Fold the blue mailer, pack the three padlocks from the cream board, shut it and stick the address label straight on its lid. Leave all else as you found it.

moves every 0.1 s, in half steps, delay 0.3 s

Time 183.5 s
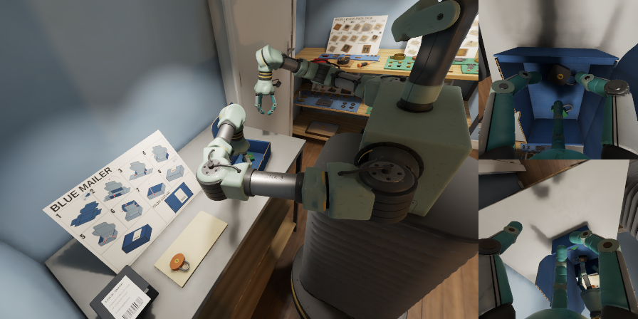C540 R512622485486598487514489402054t500430647i528512645m501505642e585593499 L482646421500600500401500483064t500540646i534480646m465480647e474592351

L465484368500526500500
L462494359500528500500
L457500360498526499500
L450502364498526499500
L438506369498524499500e507530382
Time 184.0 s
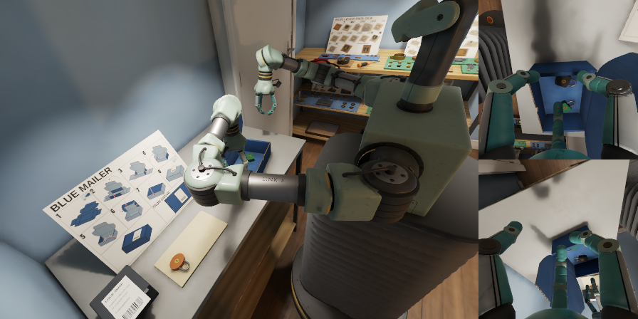C540 R512622485486598487514489402054t500430647i528512645m501505642e584593499 L479633406500600501400500493067t500542646i536479646m464479646e471584336

L428510375498522499500e513536383
L421512379500520500500
L416516382500518500500
L413514385500518500500
L411514387498518499500
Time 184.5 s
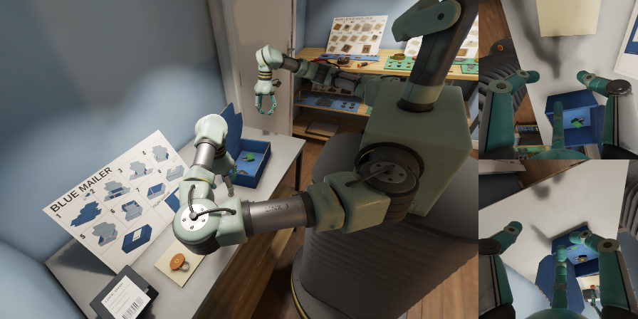C540 R512622485485598487514490402054t500430647i528512645m501505642e585592499 L469634380500600500401500510067t500542646i536479646m464479646e471588310

L411516387498518501500
L411516387499518502500
L411516387499518502500
L411514387499518502500
L413514387500518500500
